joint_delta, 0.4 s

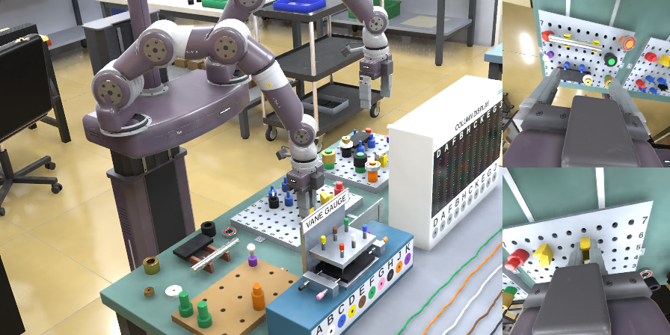R joints -33 53 26 74 0 28 32, 434 52 46, 0 0 -100, 1 -100 0, 16. L joints 34 31 12 98 0 39 -34, 403 424 216, 0 0 -100, 0 -100 0, 94. Torso joints 828. Base. Camera 1320 -1019 892, -63 63 -46, 74 67 -10

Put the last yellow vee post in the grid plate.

R500509500493501498500484 L500503499497500502501500 B500500500
